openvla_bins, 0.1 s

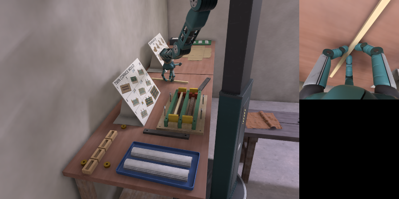R 159 -163 1716, 7 88 47, -44 45 -78, 23, tips 0 -11 153, 21 12 152, -21 12 152. Base. Camera 701, -8 -88 -47

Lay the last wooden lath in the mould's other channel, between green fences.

131 124 121 125 123 126 14 128 128 128 128 128 128 128 128 128 128 128 128
